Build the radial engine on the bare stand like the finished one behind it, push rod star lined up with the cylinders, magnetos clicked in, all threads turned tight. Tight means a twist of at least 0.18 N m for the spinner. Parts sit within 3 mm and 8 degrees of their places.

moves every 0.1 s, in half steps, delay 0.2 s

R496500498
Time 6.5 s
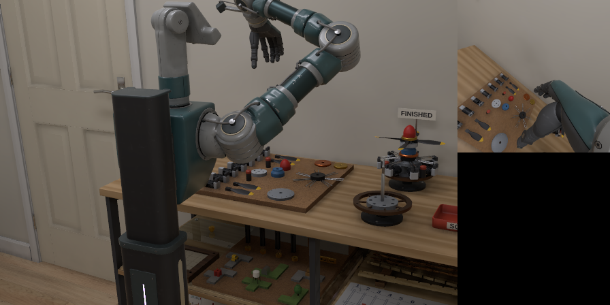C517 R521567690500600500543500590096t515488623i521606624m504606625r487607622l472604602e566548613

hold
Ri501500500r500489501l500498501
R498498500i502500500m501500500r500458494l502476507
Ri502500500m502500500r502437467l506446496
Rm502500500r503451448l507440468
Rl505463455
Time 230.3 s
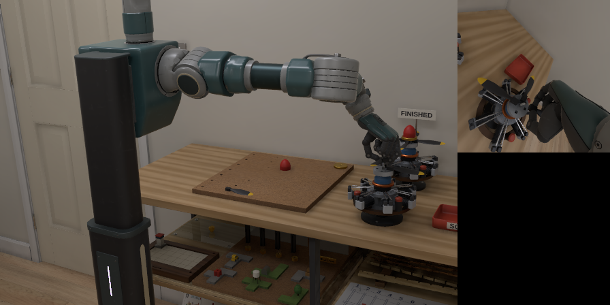C517 R597629626491600497587507451002t517534606i519557608m507545563r490542556l478542551e554558562

R496502500
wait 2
R496500500502500500500
R496504500504500498500
R498508500506498498500
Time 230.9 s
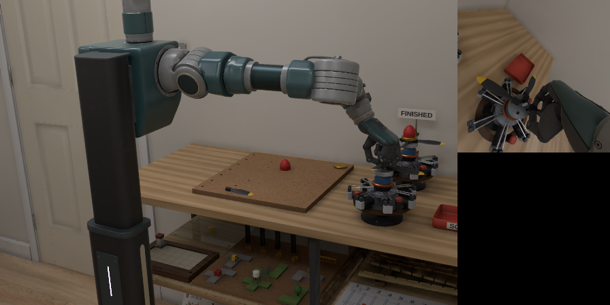C517 R597632625491600497587506451002t517534606i519557608m507545563r490542556l478542551e554560563

R498510500
R498510498
hold
R498502500
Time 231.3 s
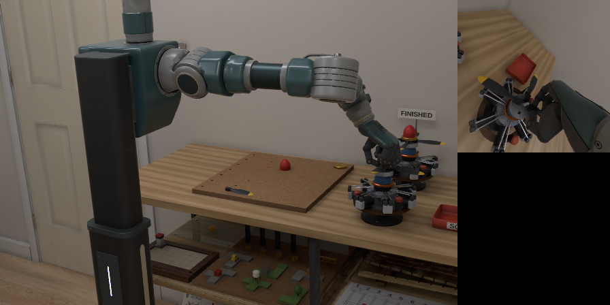C517 R597634626492600500587507451002t517534606i519557608m507545563r490542556l478542551e554558562

R500502500
hold
R502502500500500498500
R504502502500500496500
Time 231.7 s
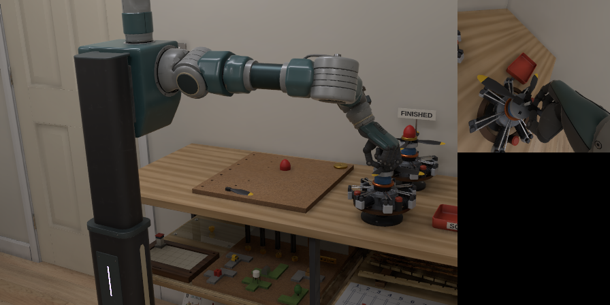C517 R597635626492600500587507451002t517534606i519557608m507545563r490542556l478542551e554559562

R500502502501500492500
R494500500501500488500
R492500499501500486500
R492502499501500486500
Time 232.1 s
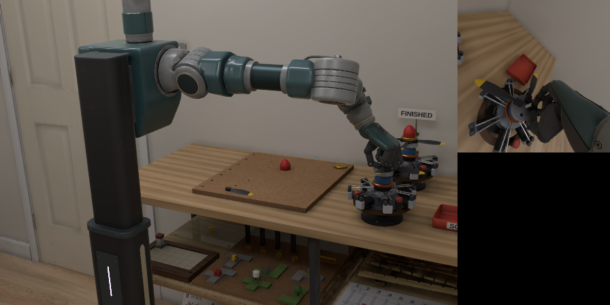C517 R598635626494600500587505451002t517534606i519557608m507545563r490542556l478542551e554559562

R492502499501500488500
R494504498
hold
hold
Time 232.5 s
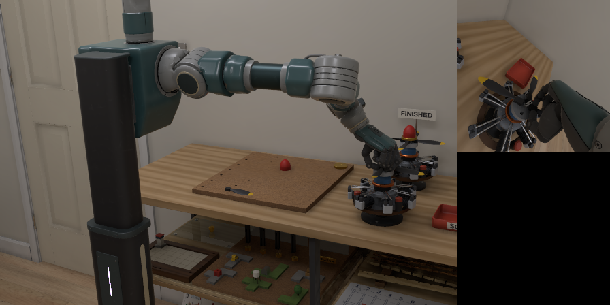C517 R598636626503600501587498451002t517534606i519557608m507545563r490542556l478542551e554559562

hold
hold
Rt501504498i501495497r500501500
R496496500t500501499i500498499r500501500
Rt500499500i500501500r500499500
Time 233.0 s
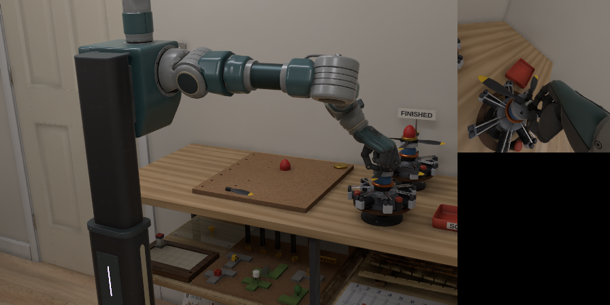C517 R598636626504600501587497451002t517534606i519557608m507545563r490542556l478542551e554559562

R498494500t500498500i500502500r500499500
R498494500t500497500i500502500
R498490500t500497501i500502500
R496480500t500495501i499506500m500499502r500500502l500499501
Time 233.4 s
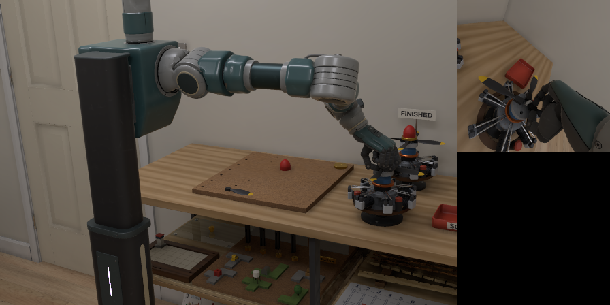C517 R597636626504600501587497451003t517534606i519558608m507545563r490542556l478542551e554558562

R498466500t500498500m500499506r500500504l500498504
R498446500m500498507r500499503l501497504
R498428500m500499507r500499506l501499505
R496414500i500500499m500500505
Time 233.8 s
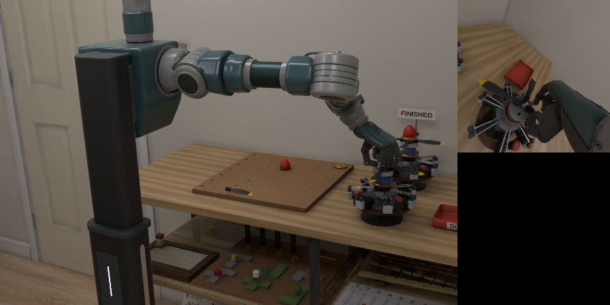C517 R598632626504600501587497451011t517528607i518564608m507544565r490541558l478541552e554556561

R496410502m500501504r500500504l500500503
R496424500502502500500
R498444500r500500502l500500502
R498470500500500500500
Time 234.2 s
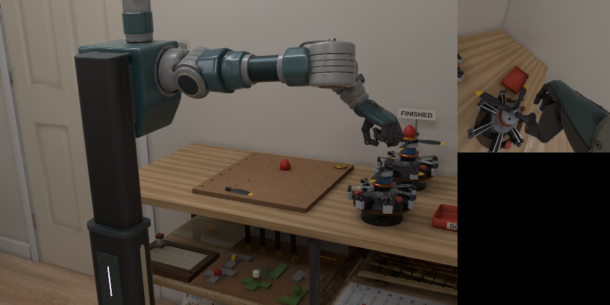C517 R598616626504600501587497451010t517529606i518565608m507543573r490540564l479540558e552549559

hold
hold
R498498500
hold
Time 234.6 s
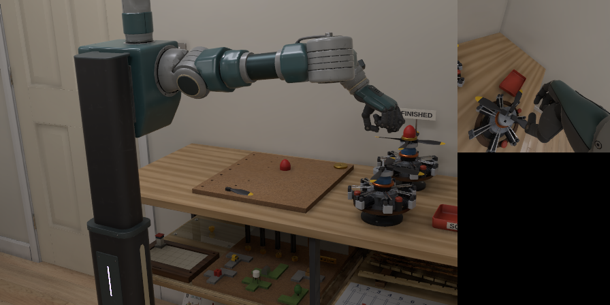C517 R598609626504600502587497451010t517529606i518565607m507544574r490540566l478540560e551547558

B500496500
B500490500
B500482500
B500475500
B499468500
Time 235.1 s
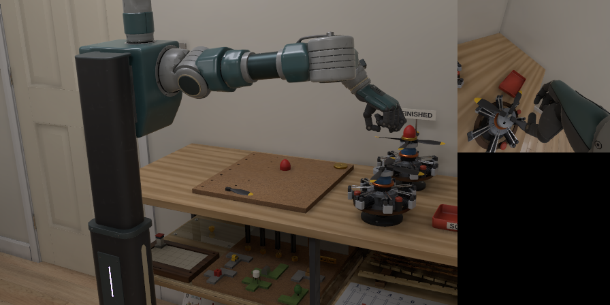C517 R599609625504600501587497451010t517529606i518565607m507544574r490540566l478540560e552547557

B499463500
B499459500
B500456500
B500454500
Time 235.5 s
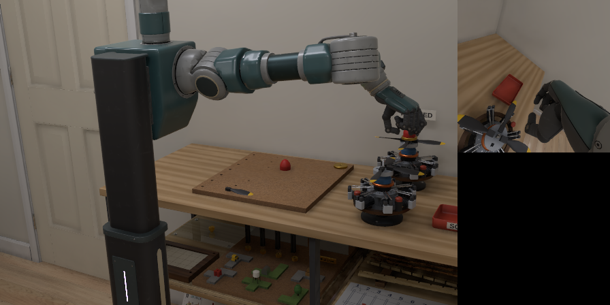C517 R611609617504600501587497451010t517529606i518565607m507544574r490540566l478540560e563547551

B499453500
B499453500
B499454500
B499457500
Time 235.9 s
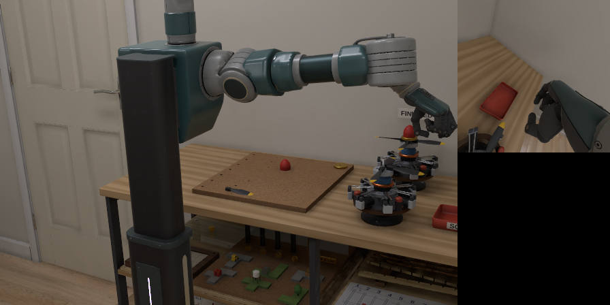C517 R628609608504600501587497451010t517529606i518565607m507544574r490540566l478540560e579547542

B499462500
B500467501
B500473500
B500479500
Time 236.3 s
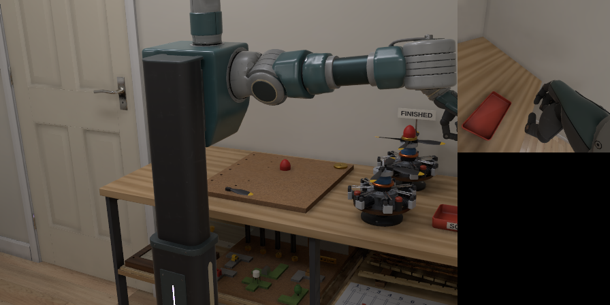C517 R642609599504600502587497451010t517529606i518565607m507544574r490540566l478540560e594547532

B499486500
B500493500
hold
hold
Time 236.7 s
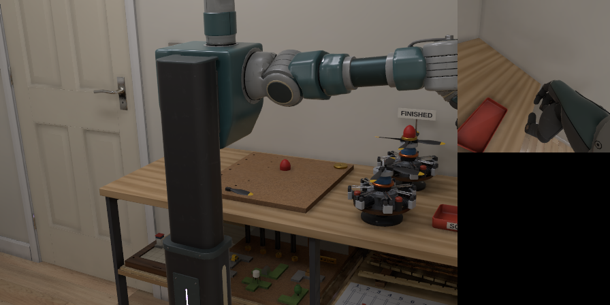C517 R649609595504600502587497451010t517529606i518565607m507544574r490540566l478540560e602547528

hold
hold
hold
hold
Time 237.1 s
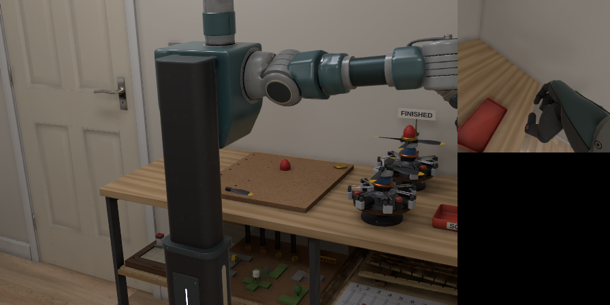C517 R649609595504600501587497451010t517529606i518565607m507544574r490540566l478540560e602547528

hold
hold
R485502507500498500500t500499500i500501500
R473506514500496500500
R452512526500492500500
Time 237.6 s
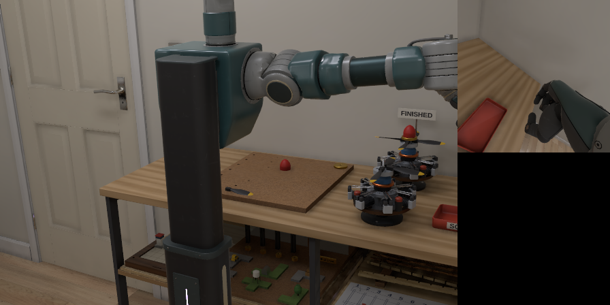C517 R649609595504600501587497451010t517529606i518565607m507544574r490540566l478540560e602547527

R435516537500488500500
R412524549500482500500
R397530558500476500500
R385534565498472500500
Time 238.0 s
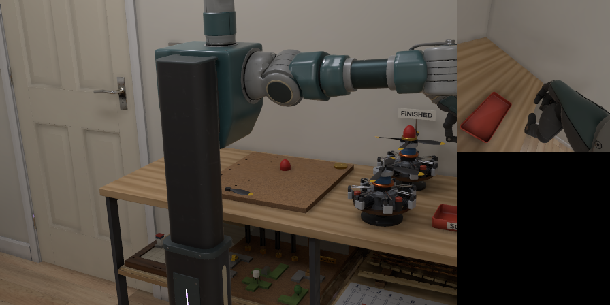C517 R641611600504600502590497456012t517528606i518566607m507544574r490540566l478540560e604551529

R382534569498470500500
R380534571500468500500
R380534569500466500500e506594573
R389532562500468500500e512544577
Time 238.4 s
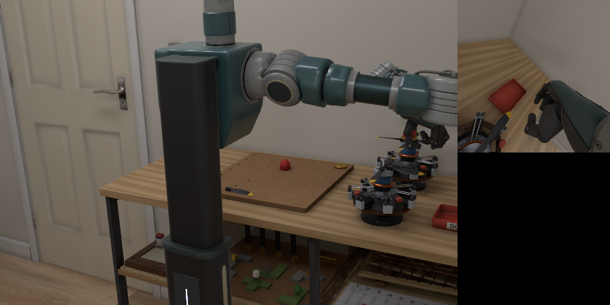C517 R619618612504600502596496473012t517528606i518566607m507544574r490540566l478540560e607570537

R401528557500470500500e518504580
R404528555498470500500e521488588
R393532560498464500500e516488610
R383534565498462500500e510492627
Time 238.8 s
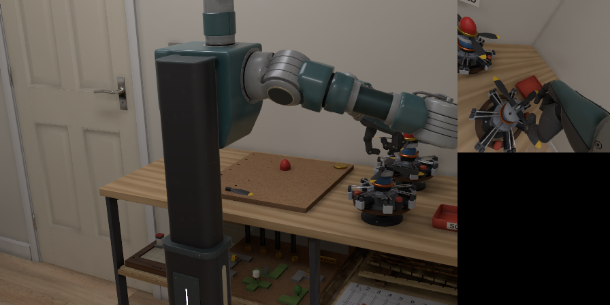C517 R597624625505600503600496496012t517528606i518566607m507544574r490540566l478540560e610582554

R379534567500460500500e496500634
R379534567500460500500e480510635
R381534567498460500500e466514632
R381534567498460500500e454518625
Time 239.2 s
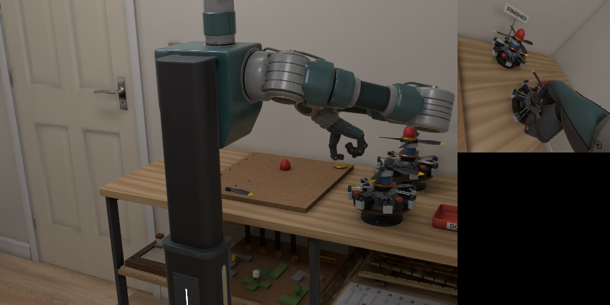C517 R574631639505600503597495522012t517528606i518566607m507544574r490540566l478540560e611582580

R381534567500460500500e443524612
R381534565500462500500e436530601
R381534565500464500500e429528593
R381534567500464500500e423524586
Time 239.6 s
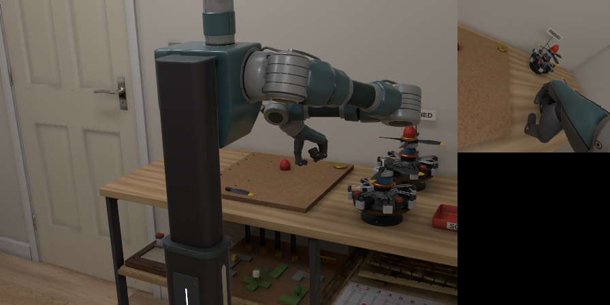C517 R553637651505600503589495545012t517528606i518566607m507544574r490540566l478540560e601586607

R381534567500464500500e420518578
R381534567500466500500e418516572
R381534567502468500500e413516564
R387534564502472500500e414514556
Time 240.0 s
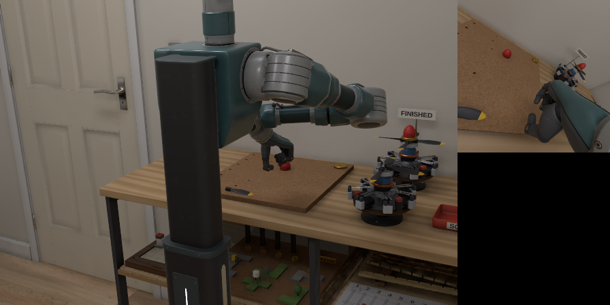C517 R526645666504600504572494569012t517528606i518566607m507544574r490540566l478540560e585591626

R395532558502476500500e418512544
R412532549500480502500e430520527
R431534539500486502500e444542504
R456534525500490500500e461552487
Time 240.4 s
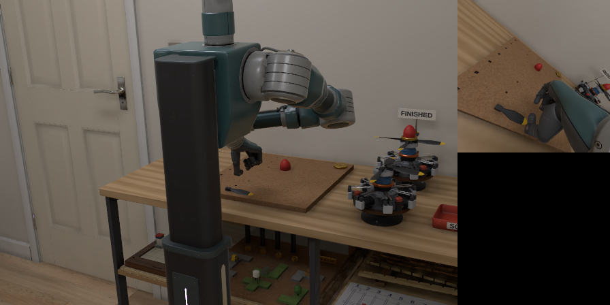C517 R503652680504600505557494582012t517528606i518566607m507544574r490540566l478540560e567594638

R479528512e479544482
R494520504e495526486
R500510498502500502500
hold
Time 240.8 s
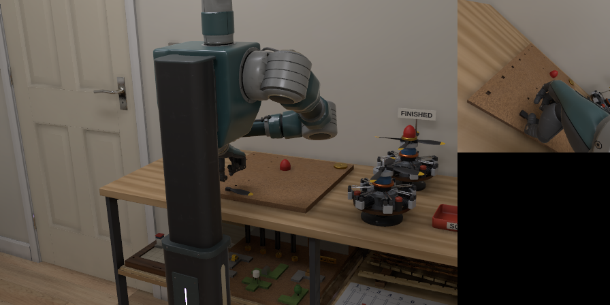C517 R492658686504600505550494586012t517528606i518566607m507544574r490540566l478540560e557602638

R500502498
hold
R500506496502502502500
R503520492503504508500e508532473
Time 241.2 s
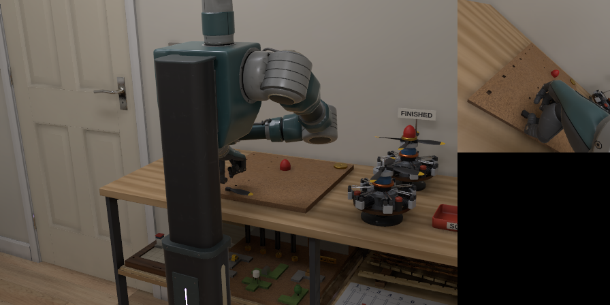C517 R493660686503600505550494586012t517528606i518566607m507544574r490540566l478540560e558604637

R503532488505506510500e509546461
R501534492
R498526498
R498520502
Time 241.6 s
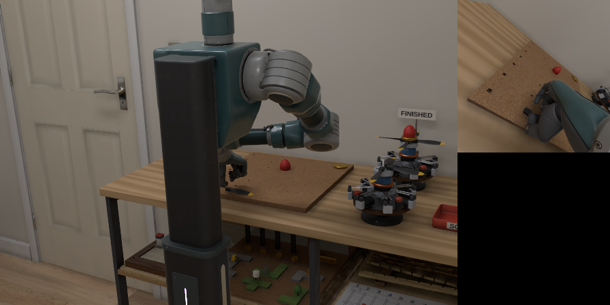C517 R493664685498600507552495585012t517528606i518566607m507544574r490540566l478540560e559609632

R498514500
hold
R498502498
hold
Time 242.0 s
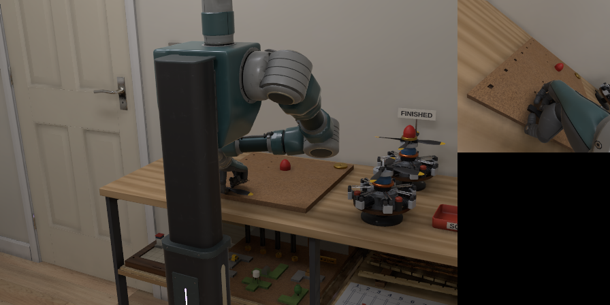C517 R493668685498600508553494585012t517528606i518566607m507544574r490540566l478540560e558611631

hold
Rt500505500i500495500
R498502498
Ri500495500
R498504500t500502500i500495500
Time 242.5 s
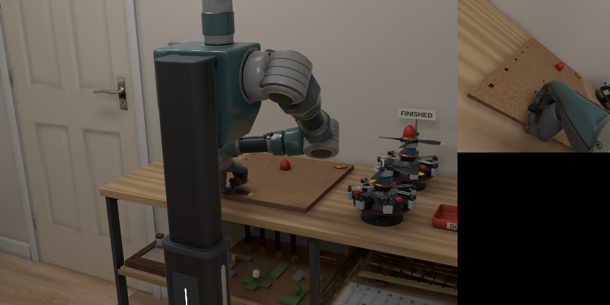C517 R493668685498600508553494585008t517530606i518563608m507544574r490540566l478540560e558611630

Ri500495500
Rt500502500i500495500
Rt501503500i500501500
hold
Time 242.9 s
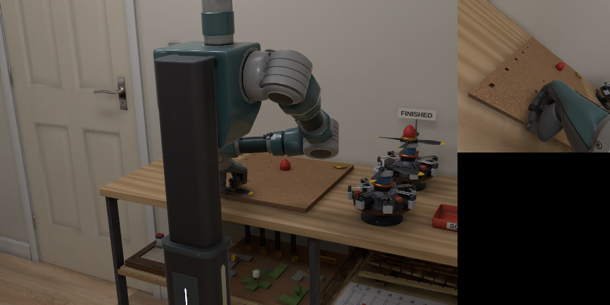C517 R492669685498600508553494585003t517533606i518558608m507544574r490540566l478540560e558612630

Rt501501499i501497498r500500499
Rt501503498i501493497m500500497r500500497l501500498
Rt501505497i502491496
Ri501493497m500500497r500500497l501500497
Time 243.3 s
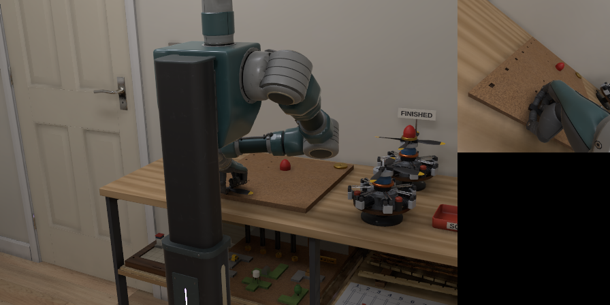C517 R492669685498600508553494585002t517534606i519558608m507544574r490540566l478540559e558612630

Rt500506498i501493497m500500497r500500497
R498500498m500500497l500500498
R498490498m500500497r500500497l500500498
R500476498500498500500
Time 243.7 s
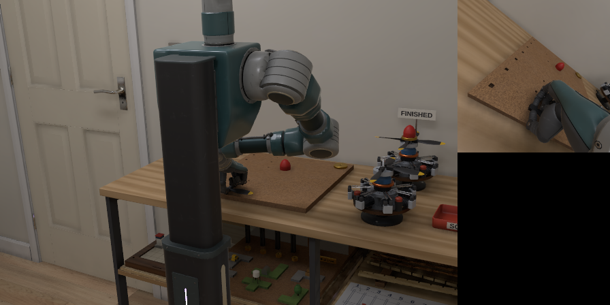C517 R493669685498600508553494585001t517534606i519557608m507544569r490540562l479540556e558612630

R511454493500488500500m500500497r500500497l500501498
R525440486498474500500e562458501
R556436474498454500500m500500497r499501498l500501498e608436484
R581442460496434500500e644416457
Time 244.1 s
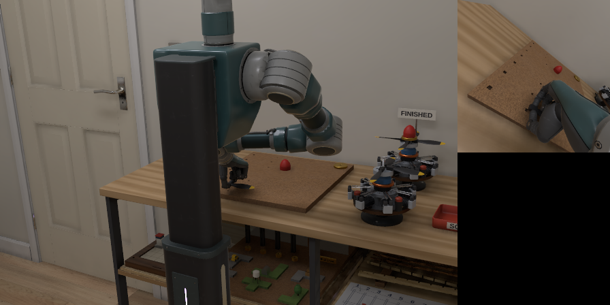C517 R493664684497600508550495586001t517534606i518557608m507544567r491540559l479540554e560610631

R598452451494422498500e656404430
R598460449494416498500i501492496m500501499r500501499l500501498e643392413
R594468451496414496500e624384405
R588472453496414496500e597374411
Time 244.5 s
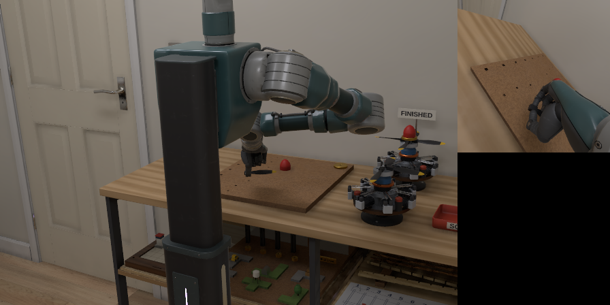C517 R511652676496600503503497600001t517534606i518557608m507544564r490541557l478541552e586594623

R580474456496416498500r500502499e565368431
R573474461496420498500e539352459
R558480472500438498500
R539486485500460500500
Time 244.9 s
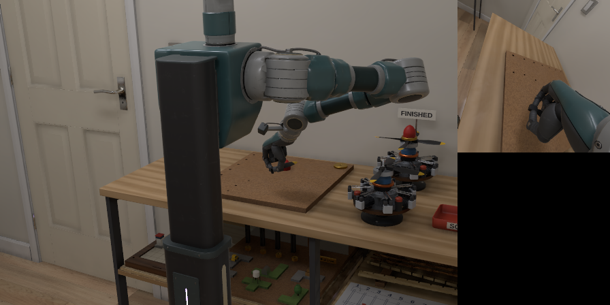C517 R528646666498600500446499584002t517534606i518557608m507545563r490543556l478542551e606570606

R521492490498474500500
R517492491498480498500
R515494489500480498500e465420535
R517494493502482498500e490462505
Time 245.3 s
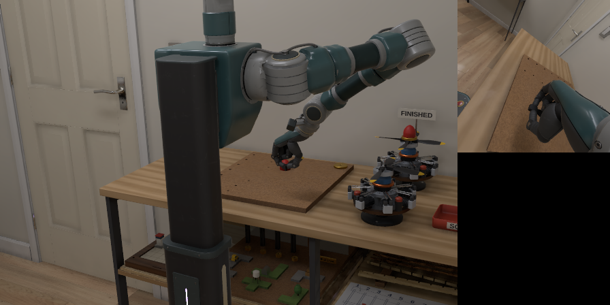C517 R536643662499600499425500566002t517534606i518557608m507545563r490543556l478542550e607548606

R517494493500482498500e525532462
R517496485498480498500e543570437
R524494480498472498500e539574433
R538488475500456498500e534578426
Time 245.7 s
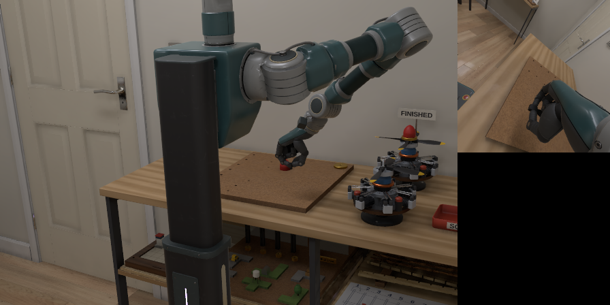C517 R540642661500600500417500556002t517534606i518557609m507545563r490543556l478542550e605541606

R551482468500440498500e525568432
R567478463502428496500
R573476459502420496500
R582474456502414496500
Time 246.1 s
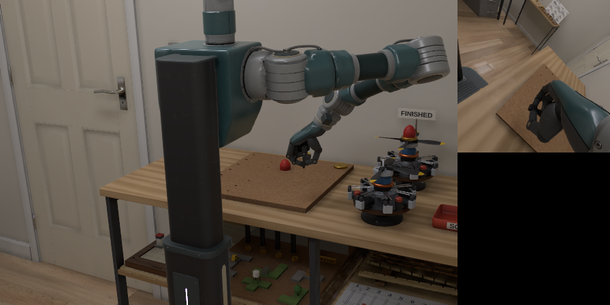C517 R550639656501600501403501526002t517534606i518557609m507545563r490543556l478542550e612555592

R586474454502412496500
R590472451502414496500e501484490
R594470449502414498500e501476490
R596470449502418498500
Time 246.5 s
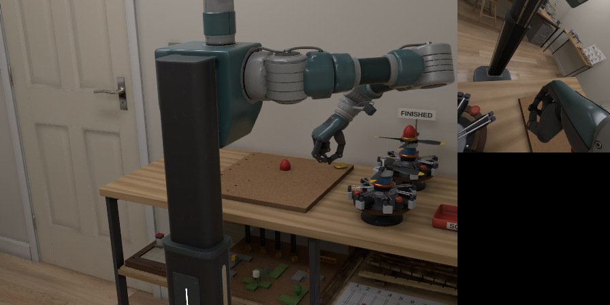C517 R565635648502600505403503474002t517534606i518557609m507545563r490543556l478542550e614558586

R594474451502426498500
R582482456502440496500
R567494463500456496500
R544506477500472496500e501494492
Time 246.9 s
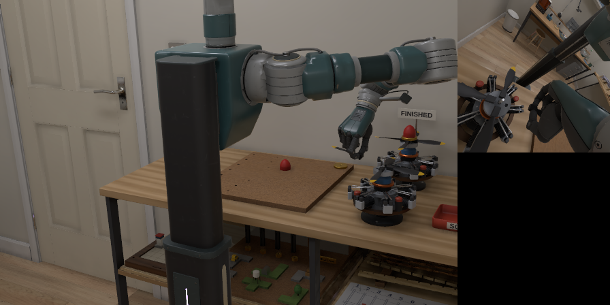C517 R586629637497600508436505423002t517534606i518557609m507545563r490543556l478542550e614555581

R521516490
R504514498500496498500
R498508500
hold
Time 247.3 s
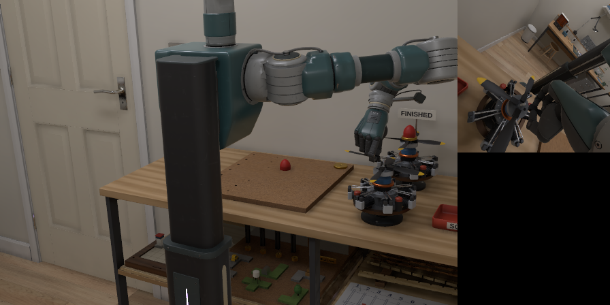C517 R594630633497600509450506414002t517534606i518557609m507545563r490543556l478542550e614554578

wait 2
R498502498500500498500
R498506498
R498510496500502498500
R498510496
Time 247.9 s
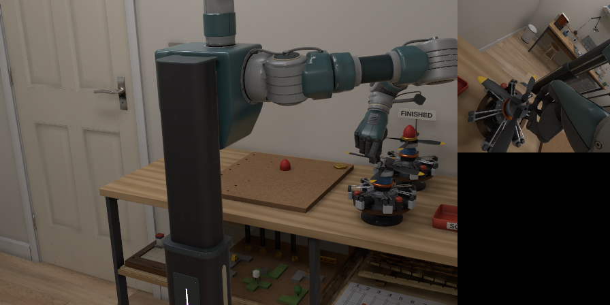C517 R594631633498600509450506413002t517534606i518557609m507545563r490543556l478542550e614554578

R498508498
R498508500
R496508500
R496508500
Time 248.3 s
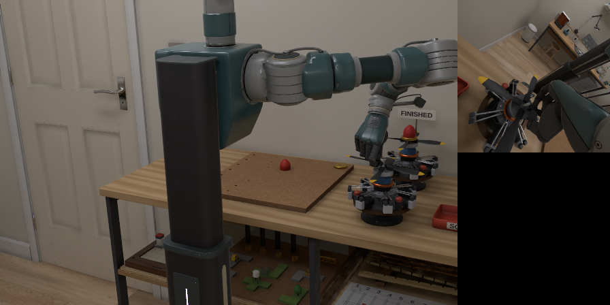C517 R595633633498600509450507414002t517534606i518557609m507545563r490543556l478542550e615555578

R496504498
hold
R498502496
R498500494498500500500
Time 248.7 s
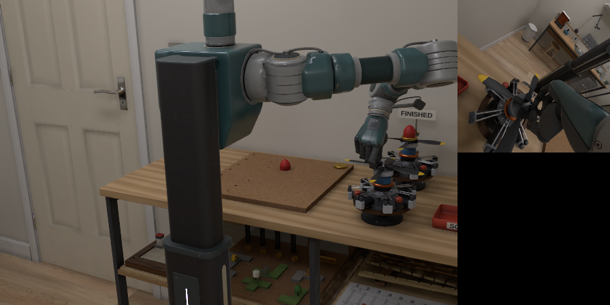C517 R595635633498600509450507414002t517534606i518557608m507545563r490543556l478542550e615556578

R499500492496500500500
R498500496494500500500
R498502500490500499500
R498504504488500499500
